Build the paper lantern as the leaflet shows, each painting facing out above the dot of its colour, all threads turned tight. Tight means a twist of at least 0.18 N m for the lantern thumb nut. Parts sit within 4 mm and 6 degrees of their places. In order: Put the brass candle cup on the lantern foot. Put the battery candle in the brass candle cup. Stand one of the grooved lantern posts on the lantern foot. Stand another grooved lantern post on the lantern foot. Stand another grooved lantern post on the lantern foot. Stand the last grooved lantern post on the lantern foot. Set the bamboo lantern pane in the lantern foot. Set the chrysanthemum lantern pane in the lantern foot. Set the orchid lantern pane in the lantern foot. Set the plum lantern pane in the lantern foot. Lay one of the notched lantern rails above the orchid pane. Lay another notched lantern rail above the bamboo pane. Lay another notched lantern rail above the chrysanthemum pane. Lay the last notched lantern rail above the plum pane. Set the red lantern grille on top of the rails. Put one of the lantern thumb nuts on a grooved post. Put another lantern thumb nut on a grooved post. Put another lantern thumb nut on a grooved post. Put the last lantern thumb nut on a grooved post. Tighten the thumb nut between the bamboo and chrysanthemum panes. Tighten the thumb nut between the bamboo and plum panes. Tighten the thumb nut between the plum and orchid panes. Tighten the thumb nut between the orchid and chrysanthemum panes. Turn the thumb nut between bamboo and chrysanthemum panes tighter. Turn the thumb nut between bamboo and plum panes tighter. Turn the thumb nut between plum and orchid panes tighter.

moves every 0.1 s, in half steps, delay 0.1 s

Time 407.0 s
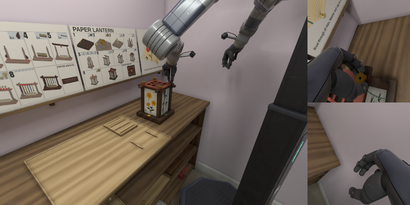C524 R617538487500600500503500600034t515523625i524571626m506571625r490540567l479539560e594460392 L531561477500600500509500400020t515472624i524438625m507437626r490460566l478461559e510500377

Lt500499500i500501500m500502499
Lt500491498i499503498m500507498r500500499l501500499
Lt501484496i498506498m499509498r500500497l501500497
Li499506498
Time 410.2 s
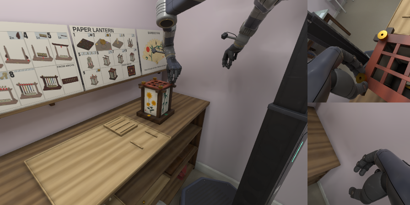C524 R617538487500600500503500600034t515523625i524571626m506571625r490540567l479539560e594460392 L531561477500600500465500594018t517472625i524439626m507437626r490457556l478458551e517475438

L501498499500440500500t499503500i500497500m500496500
L503500497500408500500t499507499i500490499m500492499r500501502l500501501e454516447
L500500497500394500500t499507499i500489499r500504504l500500503
L499498496499392501500t499504500i500493500r500501505l500501503e443520408
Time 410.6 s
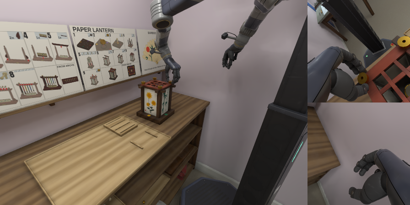C524 R617538487500600500503500600034t515523625i524571626m506571625r490540567l479539560e594460392 L531561477500600500423500564031t516477624i524432625m507431626r490458557l478459552e511477432

L500498497500392500500t499500500i500498500m500499500r500501503l501502506
L503500497501392501500t499498500r500499504e457524388
L503498497501392501500i500501500l500500503
L504498499500394500500r500500503l500500502e478514393
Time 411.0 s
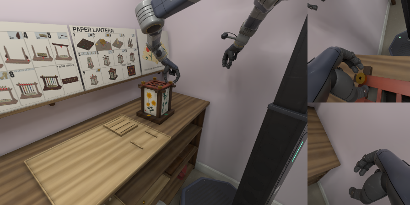C524 R617538487500600500503500600034t515523625i524571626m506571625r490540567l479539560e594461392 L531561477499600499401499487035t515478624i524428625m507428625r490459562l479461558e500482410

L503498500500404500500r500500502
L503500500501416501500e487494436
L504500499501424501500r500501501
L506498497500430500500r500501501e508516452
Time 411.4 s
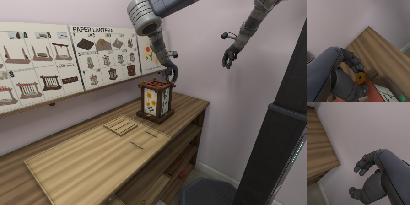C524 R617538487500600500503500600034t515523625i524571626m506571625r490540567l479539560e594461392 L531561477499600499433499426034t515478624i524429625m507428625r490459565l478461559e496483391

L506498497501432499500r500501501e537556442
L504498499500432500500e555574447
L503498500500430500500
L503500500500426503500
